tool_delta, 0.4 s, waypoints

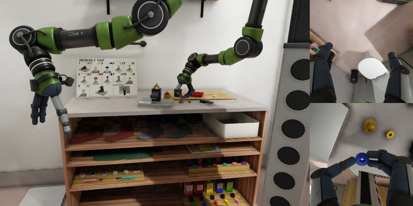R 181 295 1315, -2 100 -1, 87 2 49, 22, tips 0 -20 129, 12 19 130, -12 20 130. L -293 215 595, 0 100 0, 81 0 -58, 126, tips 0 75 145, 12 -74 147, -12 -74 147. Base. Camera 344, 0 24 97, 100 -1 0

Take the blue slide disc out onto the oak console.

R499502547500500500485t500504498i500498499m500496498 L500500500 B500500500
